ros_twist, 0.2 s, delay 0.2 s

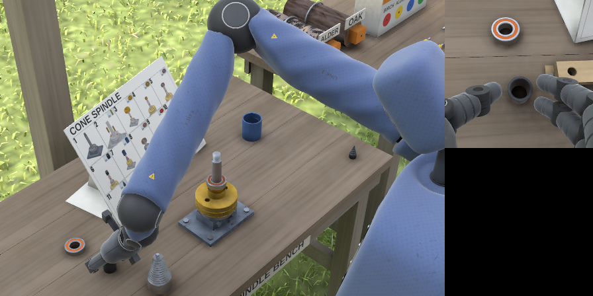R 712 217 54, 58 -6 -81, -10 -100 1, 41, tips 0 -32 177, 15 31 178, -15 31 178. Base. Camera -255 856 1297, 53 -57 -62, -73 -69 1

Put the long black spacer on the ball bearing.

twist: {linear: {x: 0.004, y: 0.001, z: -0.014}, angular: {x: 0.00, y: 0.00, z: 0.00}}
gripper: {position: 0.027}
thumb: {thumb_x: 0.000, thumb_y: 0.012, thumb_z: -0.005}
index: {index_x: 0.000, index_y: -0.009, index_z: -0.005}
middle: {middle_x: 0.000, middle_y: -0.009, middle_z: -0.002}
cmd_vel: {linear: {x: 0.000, y: 0.000}, angular: {z: 0.00}}
